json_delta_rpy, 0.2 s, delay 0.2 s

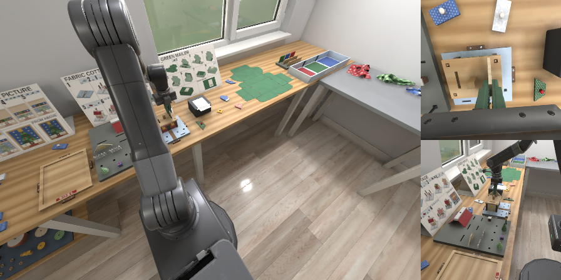R 565 -195 128, 0 1 -100, 0 -100 -1, 4. Base. Camera -106 -41 706, 51 -33 -80, -54 -84 0

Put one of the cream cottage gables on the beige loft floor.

{"arm": {"position": {"x": 0.1, "y": 0.2, "z": -2.8}, "grip": 0.00}}
